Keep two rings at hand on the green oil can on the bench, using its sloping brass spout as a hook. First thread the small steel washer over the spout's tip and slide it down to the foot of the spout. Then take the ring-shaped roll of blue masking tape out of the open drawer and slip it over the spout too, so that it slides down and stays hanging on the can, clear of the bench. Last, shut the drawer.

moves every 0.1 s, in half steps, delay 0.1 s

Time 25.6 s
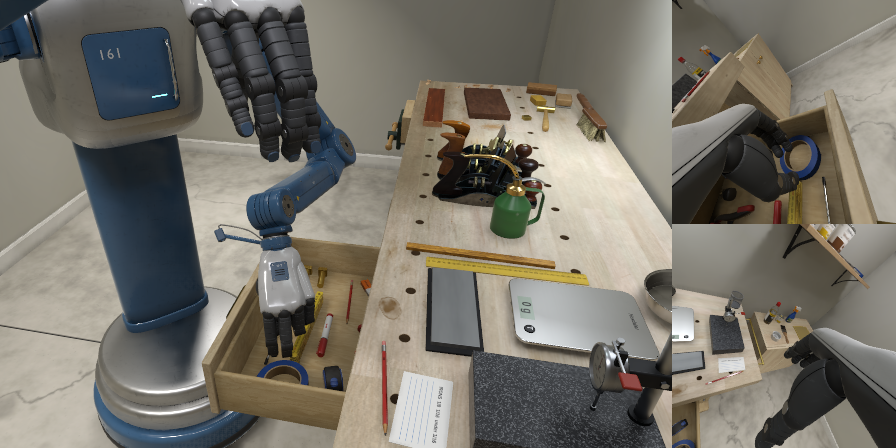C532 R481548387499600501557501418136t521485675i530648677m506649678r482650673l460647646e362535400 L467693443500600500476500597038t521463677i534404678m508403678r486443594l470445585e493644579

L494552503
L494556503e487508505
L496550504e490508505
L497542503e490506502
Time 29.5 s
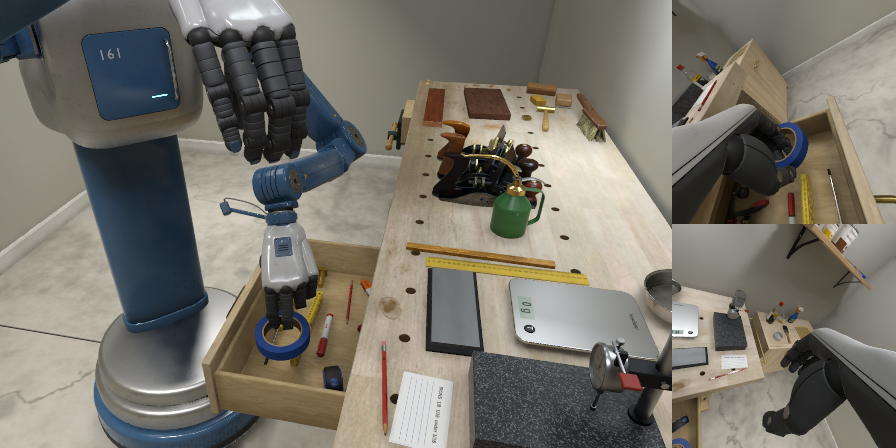C532 R478555391500600499559499420086t521512677i530619678m506620678r482621673l461625655e358539398 L470677449500600505484495599014t521453676i534417678m509417678r486441580l469441572e500639579

R447590552501486499500t500509500i500489500m500489500r500489500l500490500e443564483 L539426555523534502500
R446588553501486499500t500509500i500489500m500489500r500489500l500490500 L539428555523534502500
R447588555501486501500t500509500i500489500m500489500r500489500l500489500 L536428555523534502500
R447588555501486501500t500509500i500489500m500489500r500489500l500489500 L536430555523534502500
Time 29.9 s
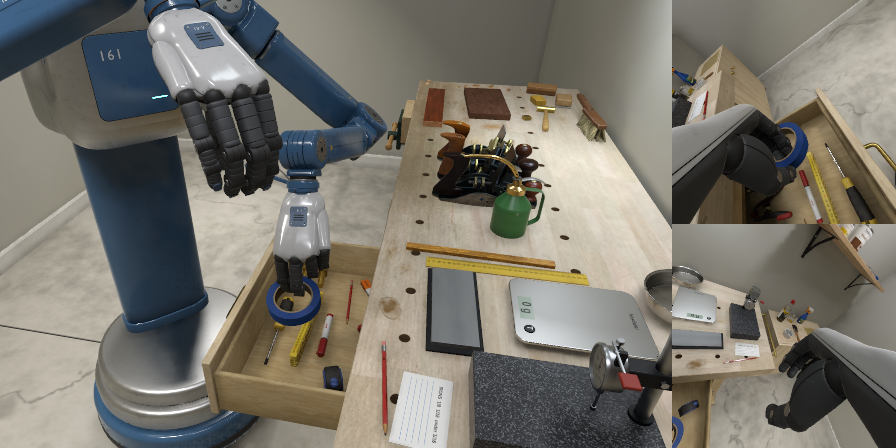C532 R468573401502600498567497425061t521524677i530606678m506606678r482607673l461612655e346552395 L478663461503598519508481598014t521453676i534417678m509417678r486439580l469440572e514626580

R448590553501486501500t500510500i500489500m500489500r500489500l500489500 L539430555523534502500
R448590553503486500500t500510500i500489500m500489500r500489500l500489500 L539432552523534502500
R448590553503486500500t500511500i500489500m500489500r500489500l500489500e442552501 L536434549523534502500
R447588552501486501500t500511500i500489500m500489500r500489500l500489500e441550502 L533442541524534500500
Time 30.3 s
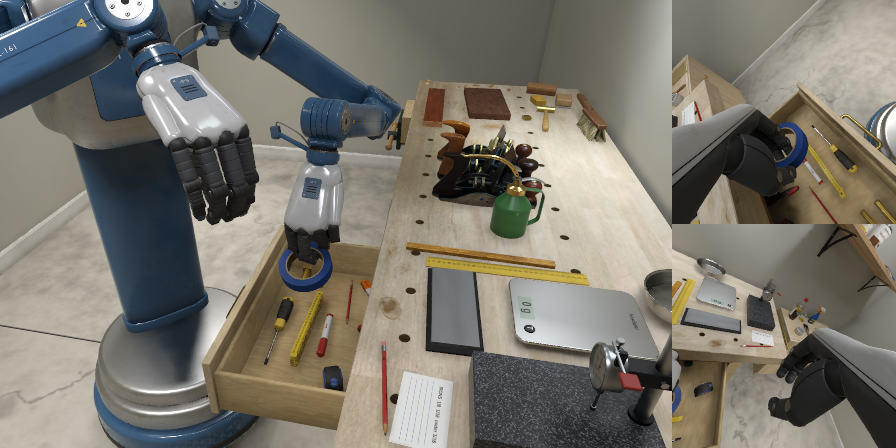C532 R458591411503600498573497432035t522535677i530592678m506592678r482593673l461598655e335565394 L486650472509595531531468590014t521452676i534417678m509417678r486439580l469440572e523614580

R447588552500486500500t500512500i500493500m500495500r500495500l500489500e447552508 L529450527524534500500
R448590553501488499500t500511500i500494500m500495500r500495500l500495500e447556511 L526460516526534502500
R451588553501488499500t500504499i500496499r500496500l500495500 L526464507524532500500e515466443
R451588553501486499500t501513495i500490497m500493498 L526468505524532500500e520454445
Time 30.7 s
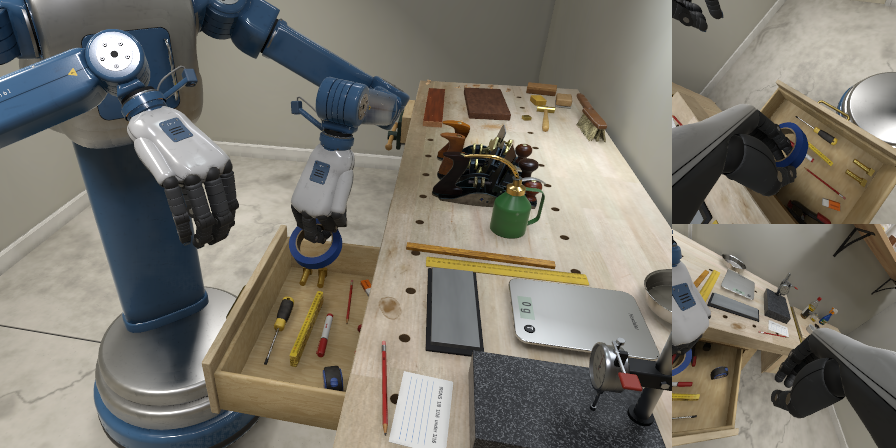C532 R448609422504600498579496439013t522549677i530582679m506584678r482584673l461587655e323575395 L493641478517589542551456574014t521452676i534417678m509417678r486439580l469440572e527606575

R451588556500486500500t500502500i500499500m500498500 L524468503521534501500i498512496e522444447
R451588556500486500500t500506499i500497499m500499499 L524468503521534501500e522442450
R453588554500486500500t501511497i499495498m500498499 L523468505521534501500e519442450
R453590554500486500500t499497501i500503500m500501500 L524470506521532501500e515444451
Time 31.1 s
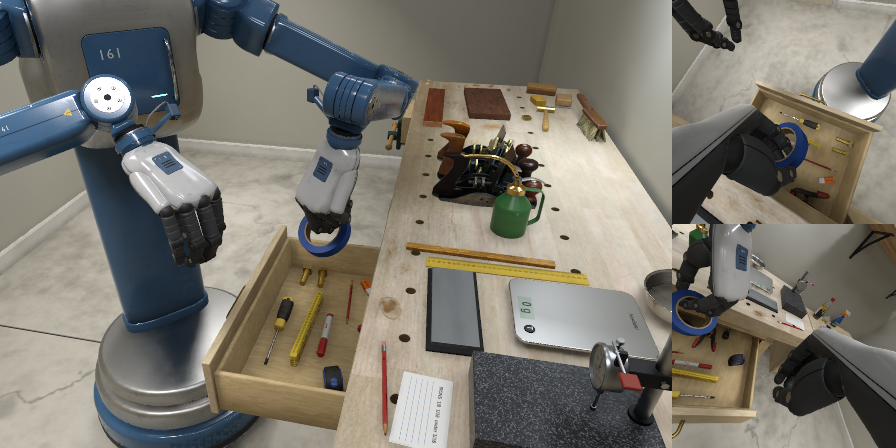C532 R439627432504600497585495447002t522555675i530577677m506580677r482581673l461584655e312584398 L499635479528583549566446553014t521453676i534417678m509417678r486439580l469440572e532595566

R453588554501486499500t499495502m500501501 L524470506521532501500e512444454
R451588556501486499500 L524470506521532501500e511442456
R451588553501486499500 L524470506521532501500e508446456
R453588554500486500500 L523468505521532501500e507444457
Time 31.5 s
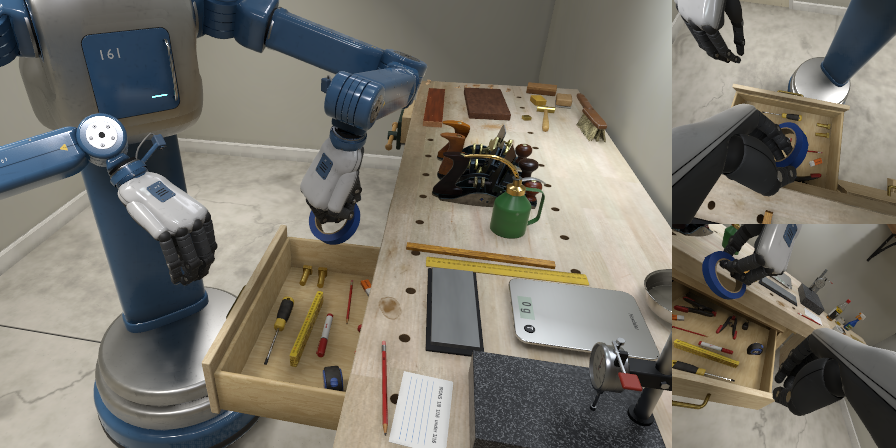C532 R430645443505600498589494456007t521553677i530581677m506581678r482581673l461584655e301594403 L505629480540575553576441528014t521453676i534417678m509417678r486439580l469440572e535584558

R454588556501486499500 L523470505520532502500e506444462
R456588557500488497500 L524470506521534501500e506438464
R457588558500488497500 L524470506520534499500e506424464
R466588564500488500500 L527470506520534499500e503414459
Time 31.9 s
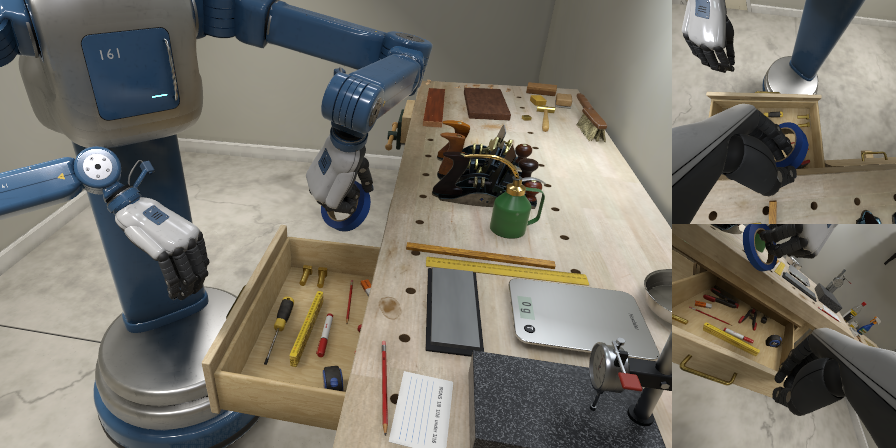C532 R421663454507600498593493464007t521552677i530581678m506581678r482581673l461584655e291602409 L511623482552568552579439500014t521453676i534417678m509417677r486439580l469440572e536572551

R472586566500490500500 L531470504521532501500m500507497e500408462
R477586569499490499500 L535470503520532502500e496414463
R477584572500490497500 L538470500520532502500e493416463
R477586572501492499500 L537470501518532501500e489418465
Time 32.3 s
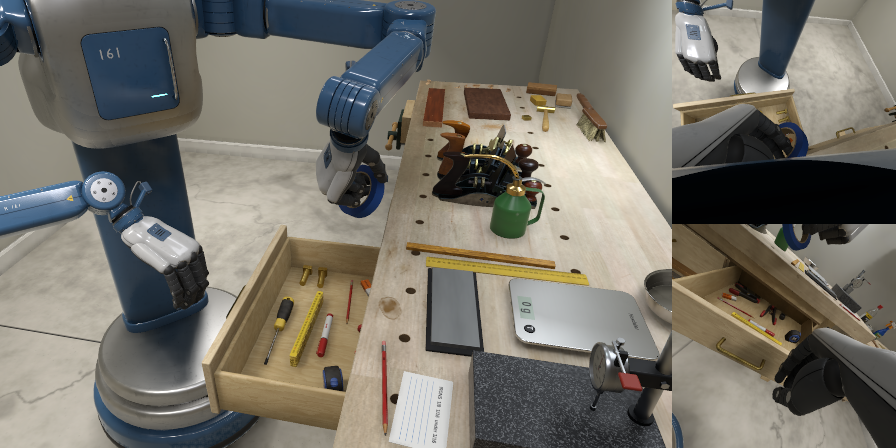C532 R416681467507600498596493471007t521552677i530581678m506581678r482581673l461584655e287612416 L518617482563561548576441473014t521452676i534417678m509417678r486439580l469440572e537554544

R477586572501492499500 L538470503520532499500e484418464
R479586570500492497500 L540468501520534499500e483424468
R480586572499490499500 L541468503521534501500t503483495i497513495e482432470
R488586563500492500500 L550464502520532502500e482434475
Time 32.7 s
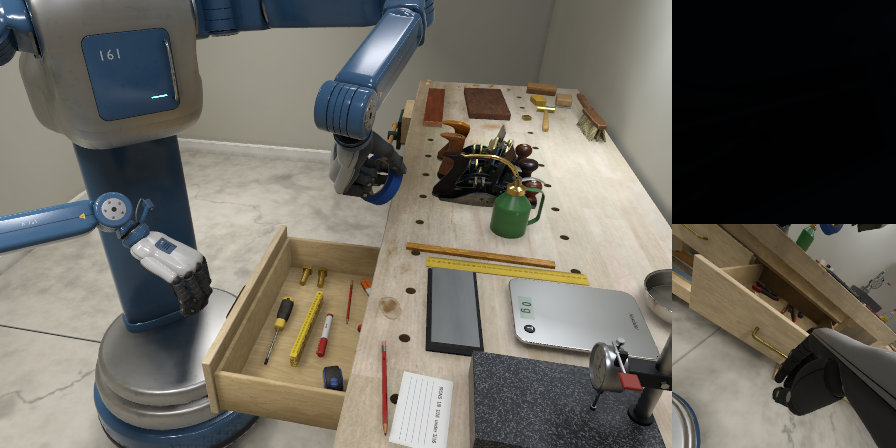C532 R412699482508600498597492477007t521552677i530581678m506581678r482581673l461584655e286622424 L528611482574555540567447448014t521452676i534417678m509417678r486439580l469440572e535538539

R502588548500494500500 L568460500518530501500e482436484
R515584531501496499500 L585456497514524499500e481432488
R529574513 L592456495511518500500e483440492
R531554499 L582460497507510498500e489458498
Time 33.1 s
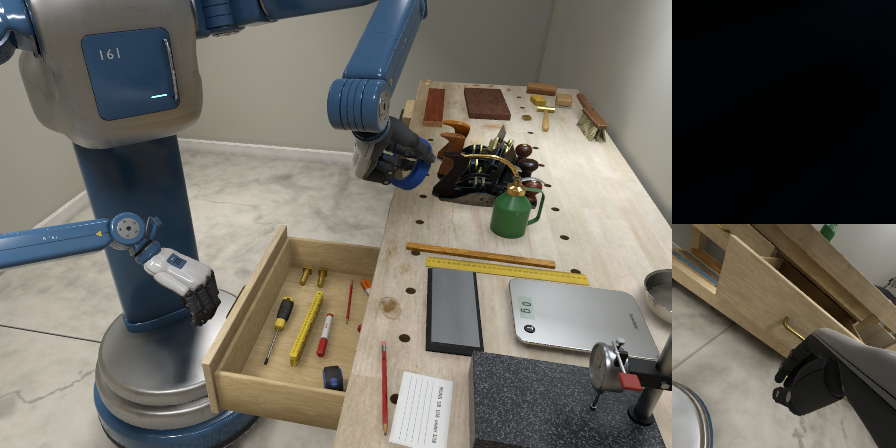C532 R413717491508600498598492482007t521552677i530581678m506581678r482581673l461584655e288631432 L543604481580551531556455431014t521453676i533417678m509417678r486439580l469440572e532524537

R525536496 L559472498504506498500
R514518497 L532484497501504499500
L510492498
hold
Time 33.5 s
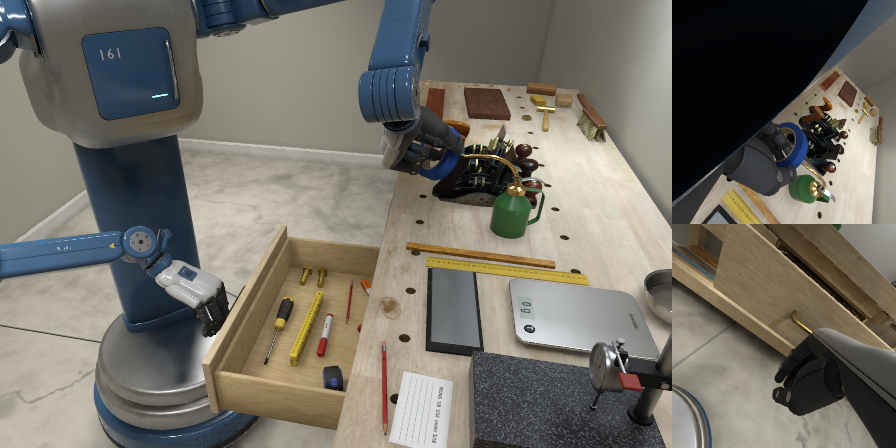C532 R418724490508600499598492481007t521552677i530581678m506581678r482581673l461584655e293635435 L554599481581551529553457427014t521453676i533418678m509417678r486439580l469440572e530518538

R497498500
hold
L500498500
L513498498
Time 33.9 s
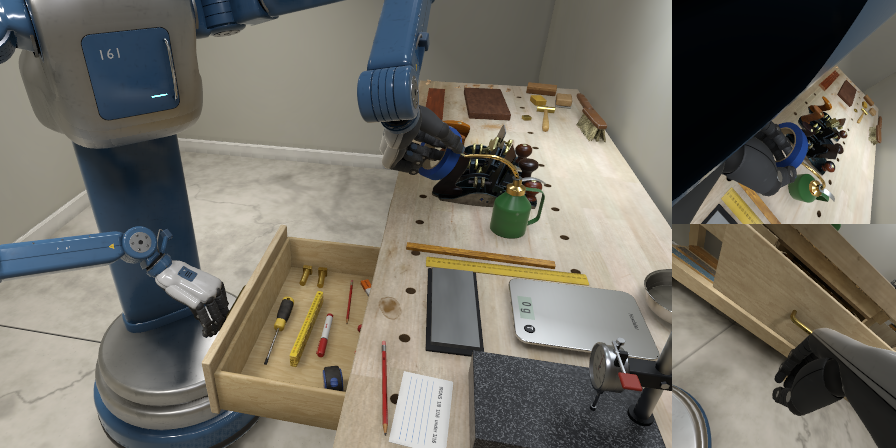C532 R418724490509600499598491481007t521552677i530581678m506581678r482581673l461584655e293635435 L554599481581550529553456427014t521453676i533417678m509417678r486439580l469440572e530518538

L527500495
L545500490500498500500
L558500488
L566500487497496503500
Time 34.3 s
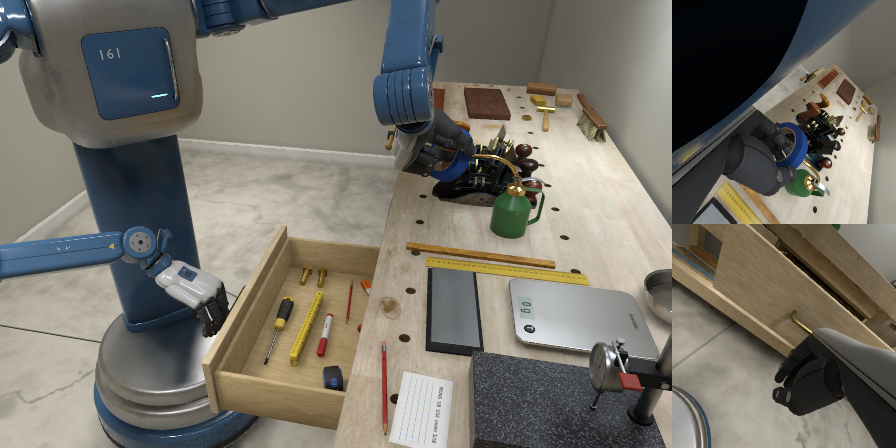C532 R418724490509600499598491481007t521552677i530581678m506581678r482581673l461584655e293635435 L561599479581550530554457428014t521453676i533418678m509417678r486439580l469440572e531519537

L567502489496496504500
L569502493493496507500e498512490
L569504499492498512500
L567504502492500517500
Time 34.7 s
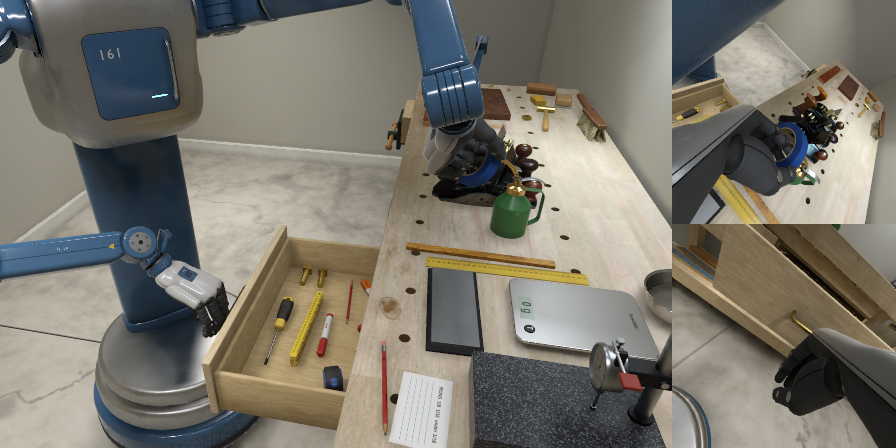C532 R418724490509600499598491481007t521552677i530581678m506581678r482581673l461584655e293635435 L575601477577555532559457431014t521453676i533418678m509417678r486439580l469440572e531522536

L562506503492500520500
L558508502492502523500
L552510499494502524500
L541516497497502519500i498513495m499506498
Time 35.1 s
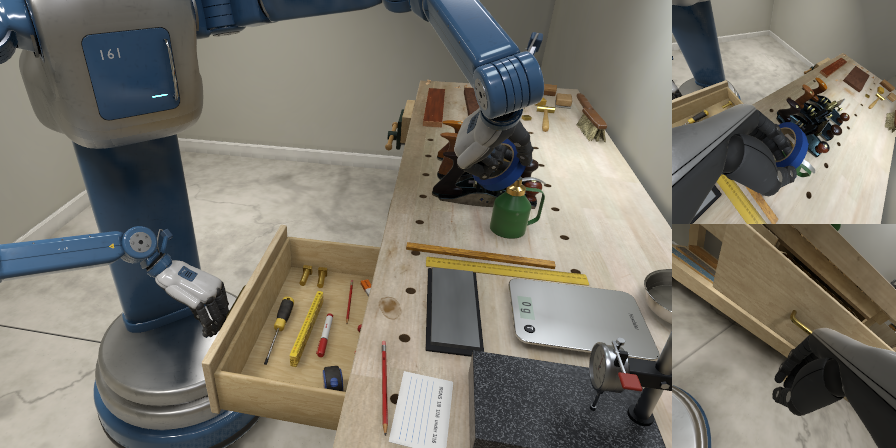C532 R418724490509600499598491481007t521552677i530581678m506581678r482581673l461584655e293635435 L588604477567568529565463434014t521453676i533418678m509417678r486439580l469440572e532526536

L530520495499502513500
L522524493500502508500
L521524495502502507500
L520524496502502507500
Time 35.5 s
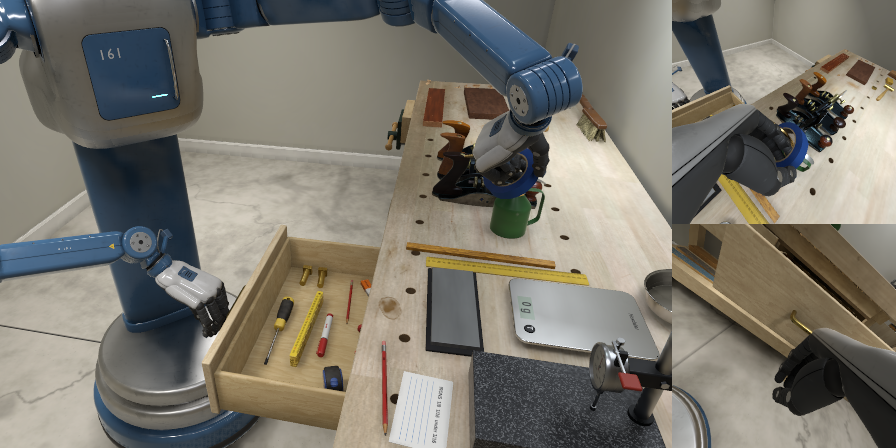C532 R418724490509600499598491481007t521552677i530581678m506581678r482581673l461584655e293635435 L595609476560575528569470434014t521453676i533418678m509417678r486439580l469440572e531531532

L518522495500502506500
L514516497502502504500
L507508498
L500502500500502500500
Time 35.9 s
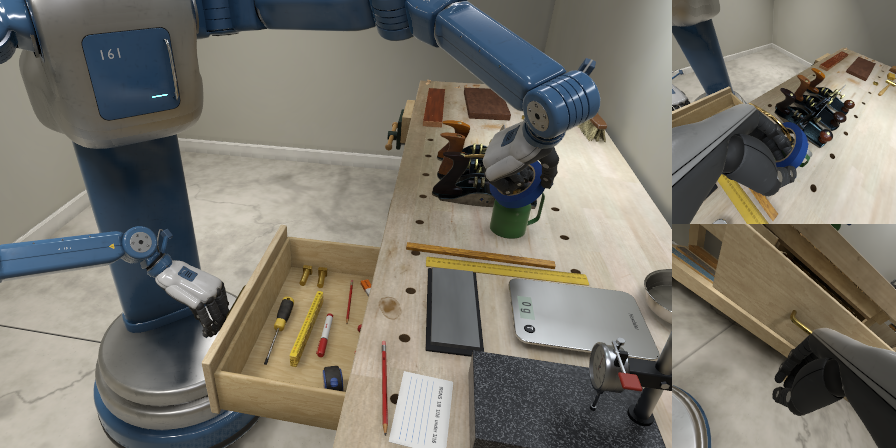C532 R418724490509600499598491481007t521552677i530581678m506581678r482581673l461584655e293635435 L599614475556577529570474433014t521453676i533418678m509417678r486439580l469440572e529537526

hold
hold
hold
hold
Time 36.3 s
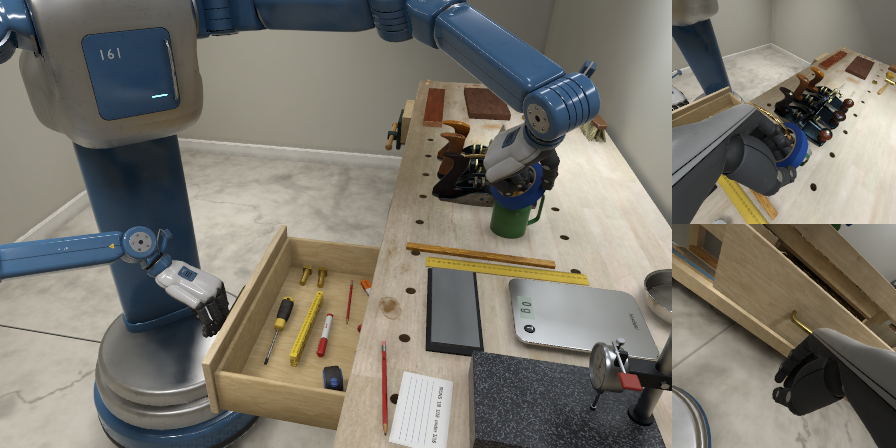C532 R418724490509600499598491481007t521552677i530581678m506581678r482581673l461584655e293635435 L599614474557577528569474433014t521453676i533418678m509417678r486439580l469440572e528538525

Lt502491498i499507498m500503499
Lt500499500i500501500m500501500
Lt500501500i500499500m500499500
hold
Lt500501499i500499499m500499499
Lm500498500
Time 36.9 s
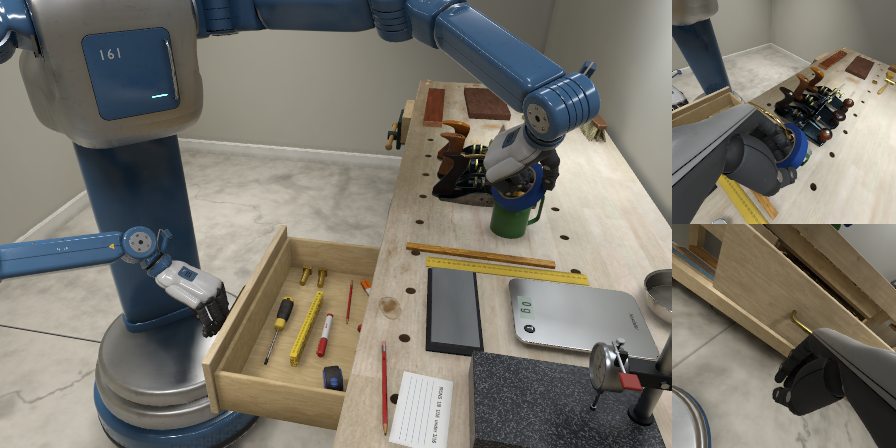C532 R418724490509600499598491481007t521552677i530581678m506581678r482581673l461584655e293635435 L599614474557577528569474433018t521455677i534415678m509416678r486439580l469440572e528538525

Lt500505500i500495500m500495500r500500501l500500501
Lt500508500i500490500m500491500r500502506l500501502
Li499489500m500492500r500502505l501503507
Lt500503500i500493500r500502509l502505507
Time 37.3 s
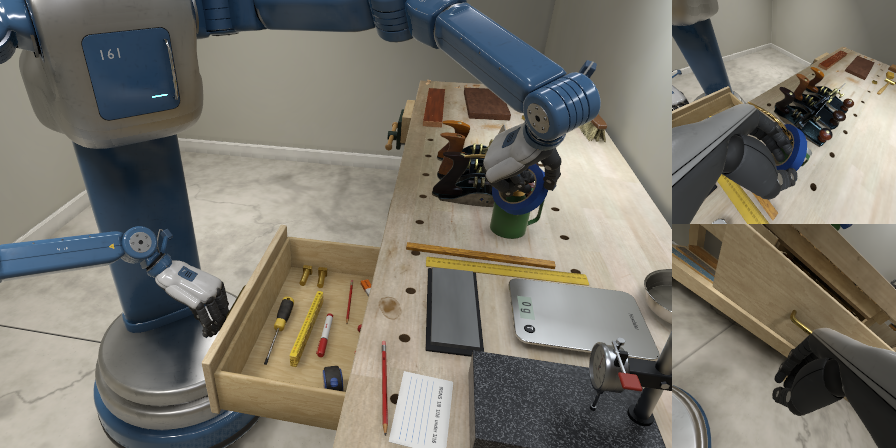C532 R418724490509600499598491481007t521552677i530581678m506581678r482581673l461584655e293635435 L599614474557577528569474433027t521459676i534410678m509411678r486440581l468441573e528538525

L496496502i500499500m500498500r500501507l501502507
Lr500501507l500500504
Li500503500r500500503l500499504
Lr500500503
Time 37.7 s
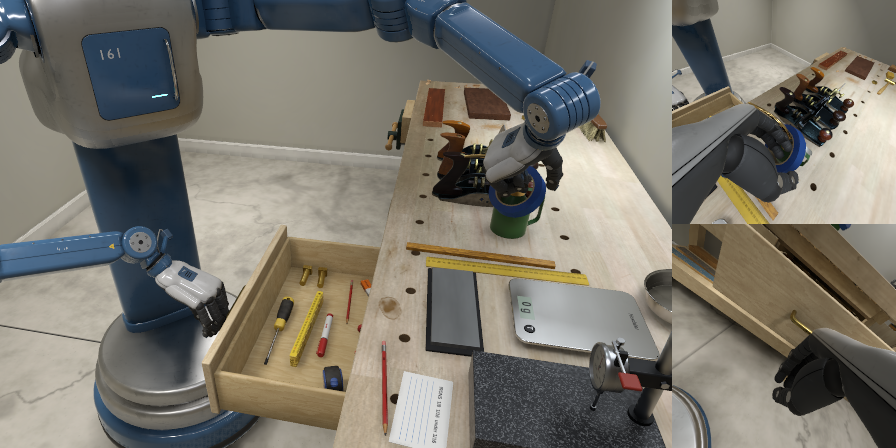C532 R418724490509600499598491481007t521552677i530581678m506581678r482581673l461584655e293635435 L599614474557577528569474433036t521462676i533404678m509406678r486442591l469444581e528538525

Lr500501502
Ll501501501
hold
R500498500 L496496502
R506498500 L490490499
R513498498 L484480496i501501500e492492482
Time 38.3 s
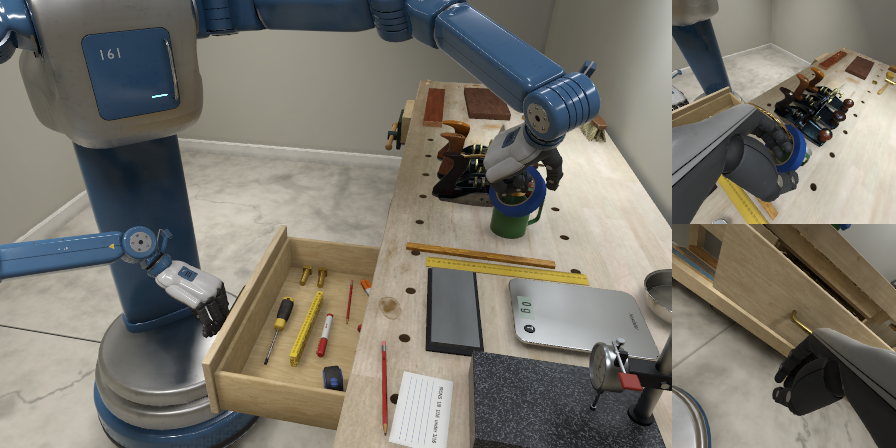C532 R418724490509600499598491481007t521552677i530581678m506581678r482581673l461584655e293635435 L599614474557577528569474433035t521462676i533406678m509406678r486443594l470445584e528538525

R522498496 L478470491
R530498495 L470460488i500499500
R539498493 L454440479
R546496491499500499500 L441422476
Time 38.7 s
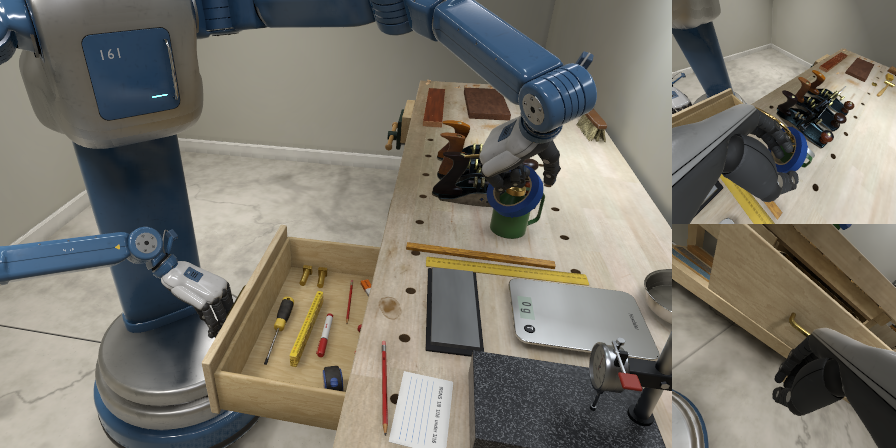C532 R422724489508600499598491481007t521552677i530581678m506581678r482581673l461584655e297636434 L596610473557577528569473433034t521462676i534406678m509406678r486443594l470445584e528534526

R558496488e558504491 L425414478e488452495
R570494486m500503501 L417422489e489440503
R581494483m500504501 L408438508e495436520
R589494484m500505501 L401458525e503446538
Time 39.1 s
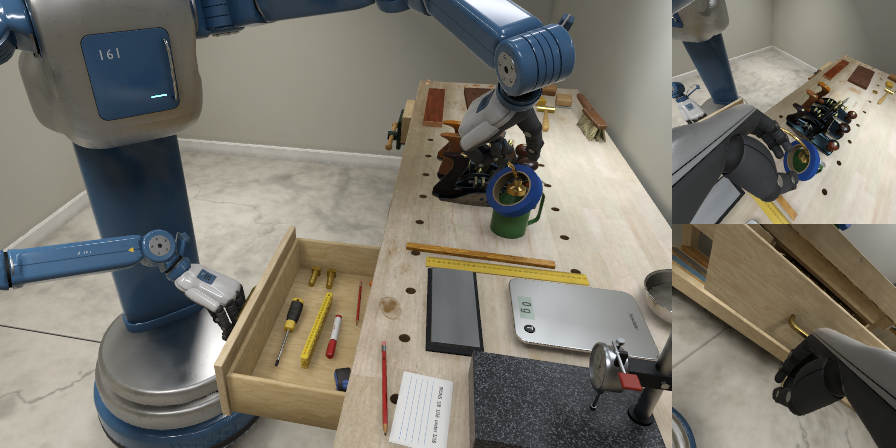C532 R432724488510599498598489481006t521552677i530581678m506578677r482581673l461584655e305637434 L582594468558577528569473432035t521462676i534405678m509406678r486443594l470445584e527523528

R593494482m499505501 L395468537e507458545
R593492482m499505501 L395468540e506464541
R591492481499498504500 L398468537e503468535
R591492481 L404472534e501474528
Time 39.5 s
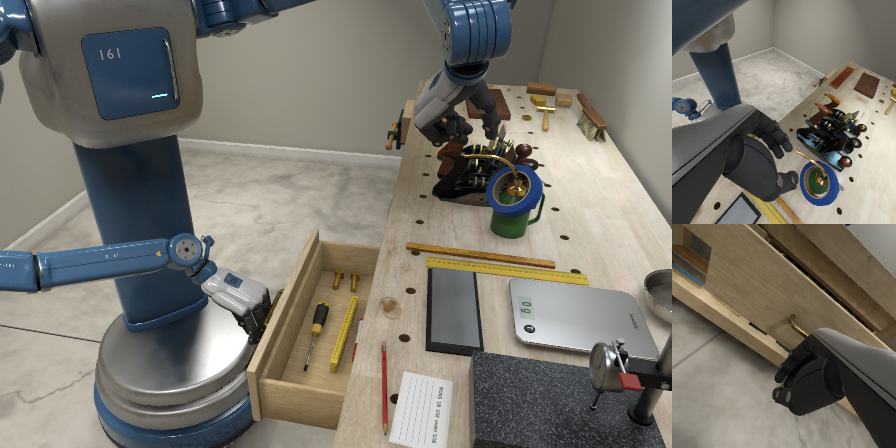C532 R449724485510599498598490481007t521552677i530581678m505580677r482581673l461584655e320638434 L562587474558577527568472432035t521462676i534405678m509406678r486443594l470445584e529511539

R591492481m500504502 L425478526e499484516
R591492481 L448486518e497492506
R591492481 L475492510
R593492482
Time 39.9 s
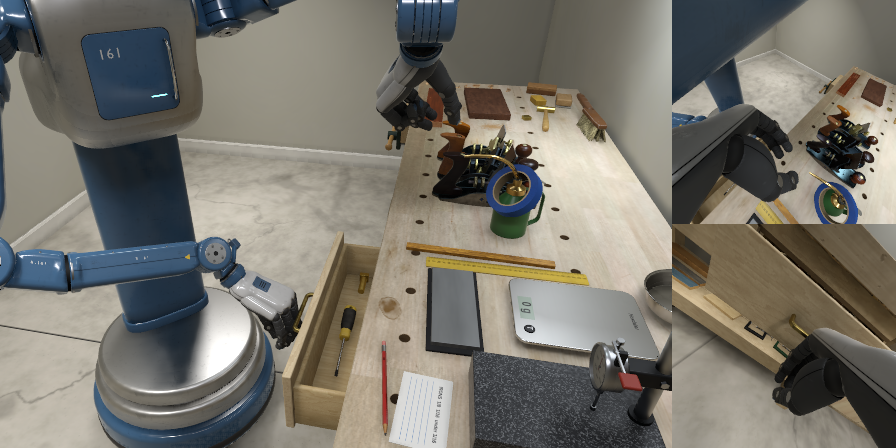C532 R466724481510600498598490481008t521552677i530581678m505581678r482581673l461584655e335637434 L547582479558577527568473432035t521462676i534405678m509406678r486443594l470445584e529506545

R593494482m500503500
R589494484
R574492484e577478508
R560492488m500502500e567478507
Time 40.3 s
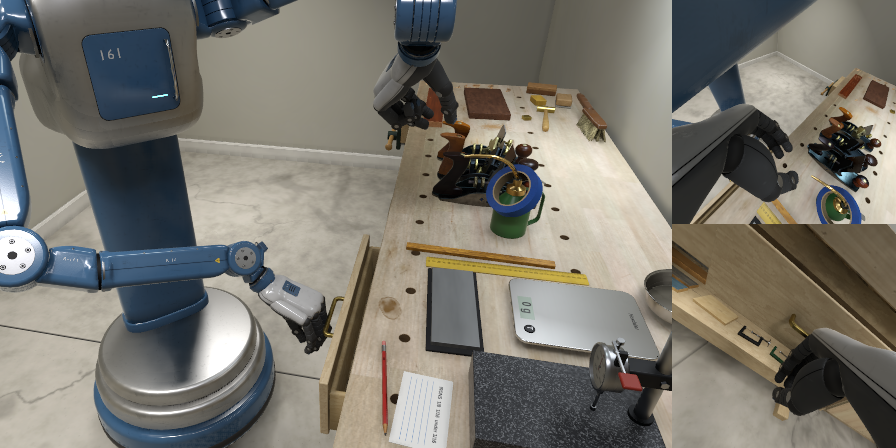C532 R484724478510600498598490481008t521552677i530581678m505582678r482581673l461584655e350636437 L546582480557577528569474433035t521462676i534405678m509406678r486443594l470445584e529506546

R552492491e558480508
R546492491e553484508
R532492494
hold
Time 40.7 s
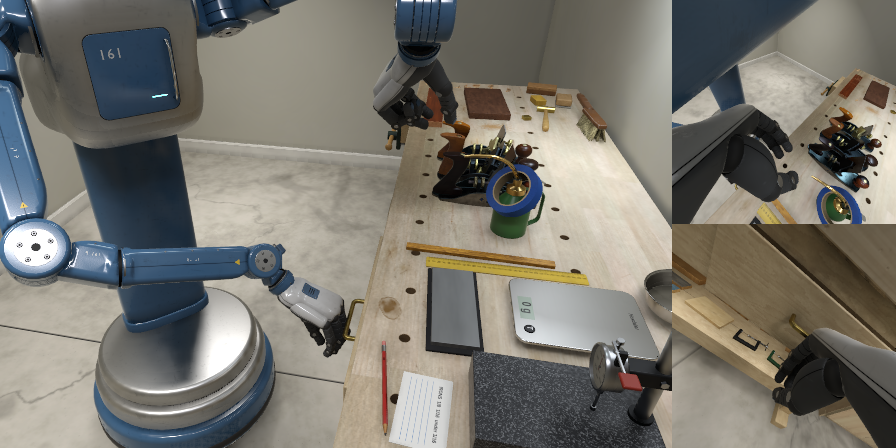C532 R494724476510600498598490481008t521552677i530581678m506581678r482581673l461584655e359634439 L546582480557577528569474433035t521462676i534405678m509406678r486443594l470445584e529506545

Rm501502501
hold
hold
R506494500m500501501
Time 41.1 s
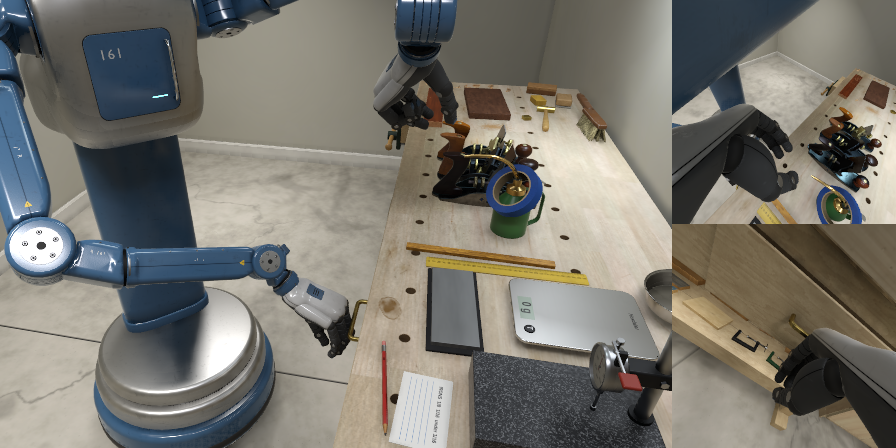C532 R496724476509600498598490481008t521552677i530581678m506581678r482581673l461584655e361633439 L546582480557577528569474433035t521462676i534405678m509406678r486443594l470445584e529506545

R508494500500498503500
R513494498m499502501
R514494497
R514494497
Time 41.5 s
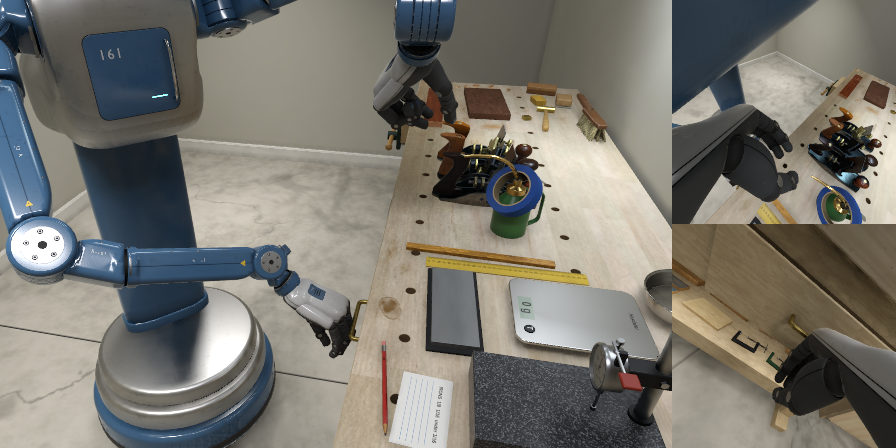C532 R497724475510599498598490481007t521552677i530581678m506580678r482581673l461584655e361633440 L546582480557577528569474433035t521462676i534405678m509406678r486443594l470445584e529506545

R513494498500500506500
R511494497m500503500
R510494498
R510494498m500504500
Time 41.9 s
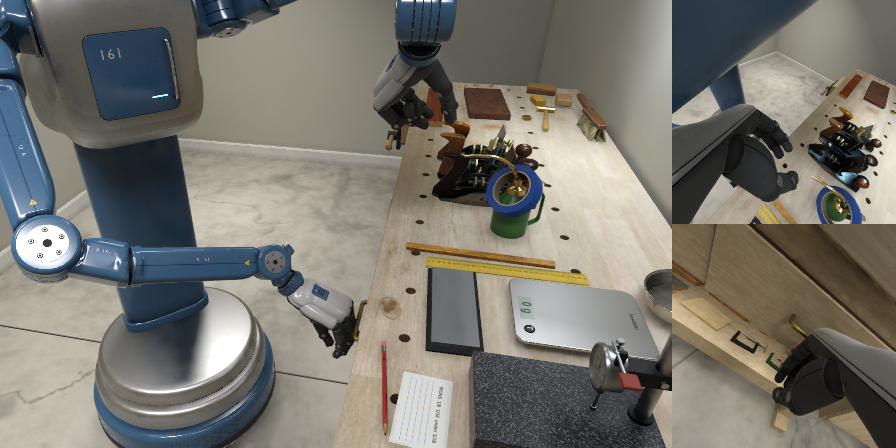C532 R499724475509600498598490481007t521552677i530581678m506580678r482581673l461584655e363633440 L546582480557577528569474433035t521462676i534405678m509406678r486443594l470445584e529506545

hold
R508494497
R507494498
R508494497m500503501
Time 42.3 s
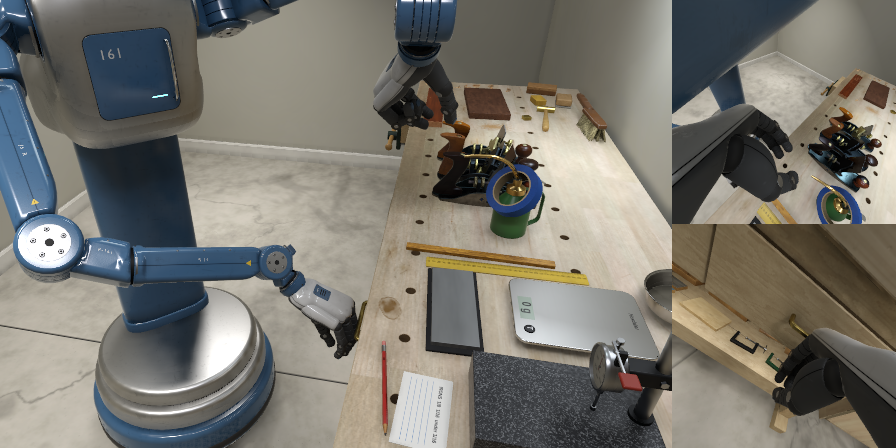C532 R500724475509600498598490481007t521552677i530581678m506581677r482581673l461584655e364633441 L546582480557577528569474433035t521462676i534405678m509406678r486443594l470445584e529506545

R507494498
R507494498
R507494498
R510494498m499503502
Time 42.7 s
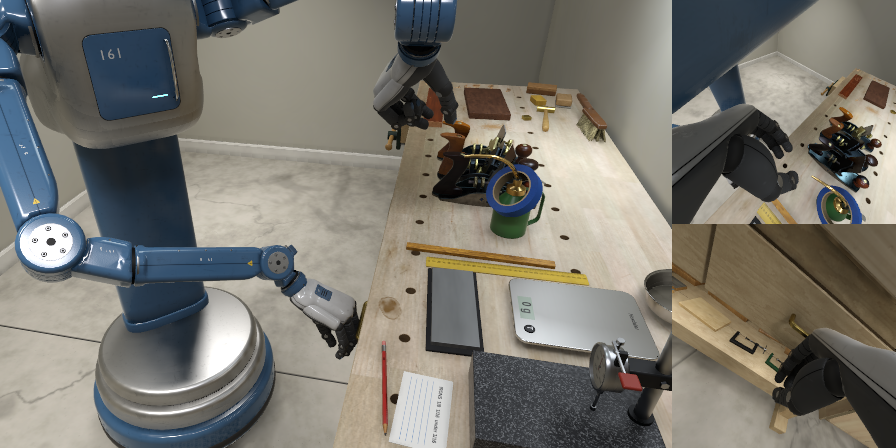C532 R500724475509600498598490481007t521552677i530581678m506581678r482581673l461584655e365633441 L546582480557577528569474433035t521462676i534405678m509406678r486443594l470445584e529506545

hold
R508494497
Rm500502500
R508494497
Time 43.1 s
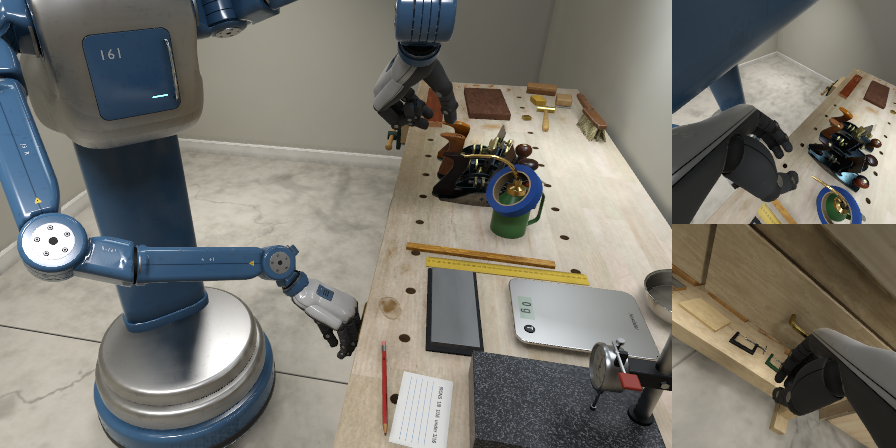C532 R501724475509600498598490481008t521552677i530581678m505582679r482581673l461584655e366632441 L546582480557577528569474433035t521462676i534405678m509406678r486443594l470445584e529506545

hold
R508494497m500502500
R507494498
R508494497
